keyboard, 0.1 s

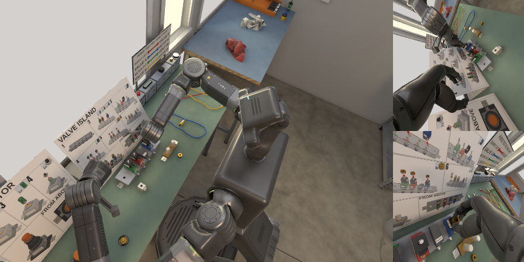R -70 965 651, -1 100 -1, -17 1 98, 12, tips 15 33 124, 23 60 126, 6 59 124, -10 43 55, -22 42 51. L -213 847 379, -42 89 19, -41 0 -91, 50, tips 15 -15 124, 24 -79 126, 6 -79 125, -10 -40 66, -22 -39 59. Base. Camera 1065, 14 79 59, 99 -17 0

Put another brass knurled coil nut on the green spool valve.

R> e6 x12 thumb -3 -8 3 index 1 6 2 middle 0 2 1 L> x1
